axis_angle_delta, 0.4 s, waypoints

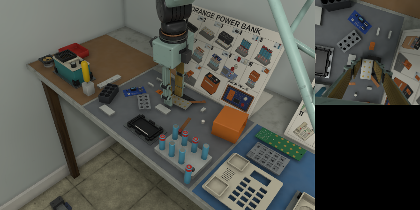R 761 -514 32, 0 -8 -100, 8 -99 8, 54. Camera 261 115 643, 52 -57 -64, -73 -69 1

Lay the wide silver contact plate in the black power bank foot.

position: 0.0 0.0 -0.2; gripper: 3.9
